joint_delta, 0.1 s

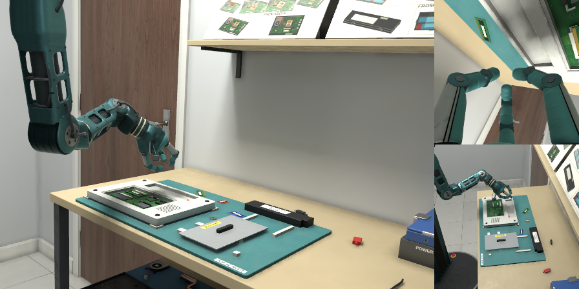R joints -49 3 100 -52 -70 -69, 458 279 119, 54 40 -74, -70 70 -13, 23, tips 0 -21 152, 17 10 152, -16 9 152. Torso joints 811. Base. Camera 24 -966 416, 44 88 -17, 90 -43 5

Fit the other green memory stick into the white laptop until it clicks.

R573612448549475404510t500496500i505503500m495503500 B500500500
